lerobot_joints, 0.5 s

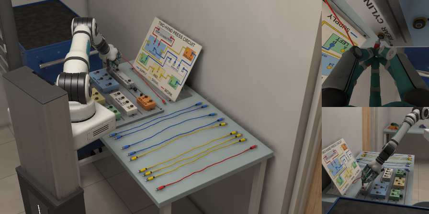R joints -46 71 57 -50 23 4, 695 548 107, 61 20 -77, 2 96 27, 7, tips 0 -13 147, 11 -3 147, 8 10 147, -6 8 147, -10 -4 146. Torso joints 793. Base. Camera -756 -1280 1346, 58 59 -55, 71 -70 0
{"j1.pos": -45.9, "j2.pos": 70.9, "j3.pos": 56.8, "j4.pos": -49.6, "j5.pos": 23.2, "j6.pos": 3.9, "grip.pos": 5, "thumb_x.pos": 0.0, "thumb_y.pos": -12.5, "thumb_z.pos": 147.3, "index_x.pos": 10.7, "index_y.pos": -3.4, "index_z.pos": 147.2, "middle_x.pos": 7.6, "middle_y.pos": 10.1, "middle_z.pos": 147.5, "ring_x.pos": -5.9, "ring_y.pos": 7.6, "ring_z.pos": 146.5, "little_x.pos": -9.6, "little_y.pos": -4.0, "little_z.pos": 146.4, "t1.pos": 792.9, "forward.pos": 0.0, "left.pos": 0.0, "turn_left.pos": 0.0}

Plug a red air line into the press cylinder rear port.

{"j1.pos": -45.8, "j2.pos": 73.2, "j3.pos": 54.7, "j4.pos": -50.5, "j5.pos": 22.7, "j6.pos": 5.4, "grip.pos": 4, "thumb_x.pos": 0.0, "thumb_y.pos": -10.6, "thumb_z.pos": 146.4, "index_x.pos": 9.3, "index_y.pos": -2.8, "index_z.pos": 146.6, "middle_x.pos": 6.1, "middle_y.pos": 8.4, "middle_z.pos": 146.4, "ring_x.pos": -4.9, "ring_y.pos": -10.4, "ring_z.pos": 136.5, "little_x.pos": -1.6, "little_y.pos": 12.1, "little_z.pos": 139.4, "t1.pos": 792.8, "forward.pos": 0.0, "left.pos": 0.0, "turn_left.pos": 0.0}
